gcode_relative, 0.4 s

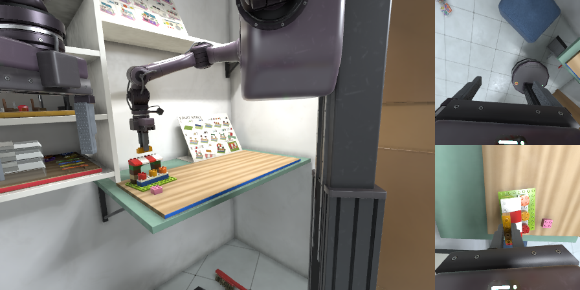R 559 -222 156, 0 -1 -100, -88 48 0, 14. L 348 352 258, 0 0 -100, 0 -100 0, 110. Base. Camera 100 560 308, 19 -97 -17, -98 -19 -4

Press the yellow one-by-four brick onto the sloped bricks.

T1 G91 G1 X5.7 Y5.4 Z-6.4 A0.1 B0.0 C0.4 S0.0
T2 G91 G1 X-0.2 Y-0.3 Z0.2
